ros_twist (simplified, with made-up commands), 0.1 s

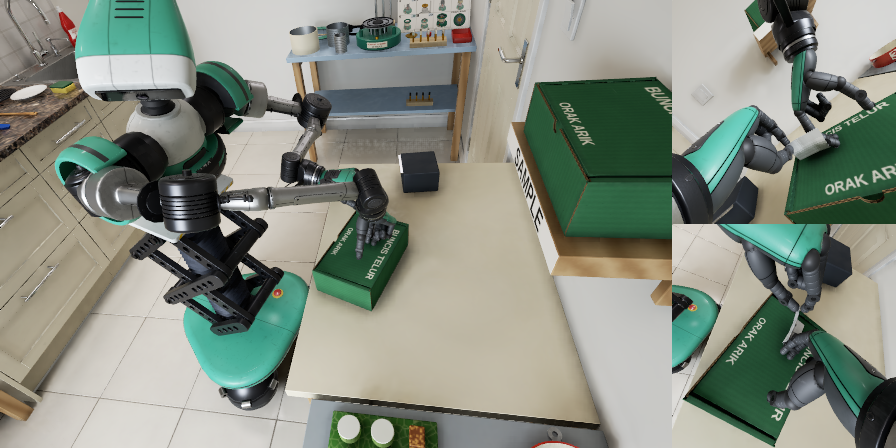R 571 -6 106, -11 -33 -94, 2 94 -33, 62, tips 15 9 124, 23 87 125, 6 85 125, -10 40 66, -22 39 59. L 537 93 143, 62 7 -78, -78 -3 -62, 0, tips 18 -41 122, 16 -57 124, 6 -45 63, -10 -43 56, -22 -42 51. Base. Camera 827 -577 784, -36 63 -69, 91 40 -11

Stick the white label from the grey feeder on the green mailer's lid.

right_twist: {linear: {x: 0.000, y: 0.000, z: 0.000}, angular: {x: 0.00, y: 0.00, z: 0.00}}
right_gripper: {position: 0.069}
right_thumb: {thumb_x: 0.000, thumb_y: 0.000, thumb_z: 0.000}
right_index: {index_x: -0.003, index_y: -0.013, index_z: 0.000}
right_middle: {middle_x: 0.000, middle_y: 0.000, middle_z: 0.000}
right_ring: {ring_x: 0.000, ring_y: 0.000, ring_z: 0.000}
right_little: {little_x: 0.000, little_y: 0.000, little_z: 0.000}
left_twist: {linear: {x: 0.038, y: 0.240, z: 0.030}, angular: {x: -0.01, y: 0.43, z: -0.42}}
left_gripper: {position: 0.000}
left_thumb: {thumb_x: -0.014, thumb_y: 0.014, thumb_z: 0.001}
left_index: {index_x: 0.000, index_y: 0.000, index_z: 0.000}
left_middle: {middle_x: 0.000, middle_y: 0.000, middle_z: 0.000}
left_ring: {ring_x: 0.000, ring_y: 0.000, ring_z: 0.000}
left_little: {little_x: 0.000, little_y: 0.000, little_z: 0.000}
cmd_vel: {linear: {x: 0.000, y: 0.000}, angular: {z: 0.00}}
